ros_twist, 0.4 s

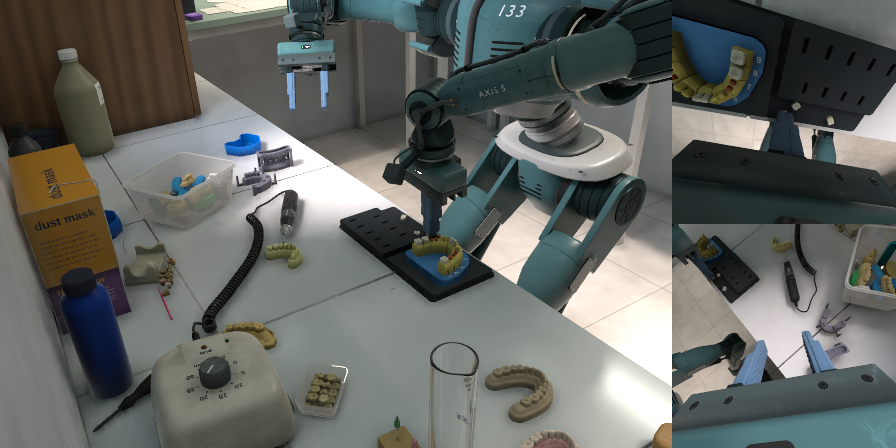R 396 -181 142, 32 54 -77, 86 -51 0, 50. L 366 166 24, -6 -6 -100, 0 -100 6, 0. Base. Camera 895 838 515, -41 -77 -49, -87 50 -6

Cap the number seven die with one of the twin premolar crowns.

right_twist: {linear: {x: 0.000, y: 0.000, z: 0.000}, angular: {x: 0.00, y: 0.00, z: 0.00}}
right_gripper: {position: 0.050}
left_twist: {linear: {x: 0.012, y: 0.000, z: 0.043}, angular: {x: 0.04, y: 0.45, z: -0.01}}
left_gripper: {position: 0.015}
cmd_vel: {linear: {x: 0.000, y: 0.000}, angular: {z: 0.000}}
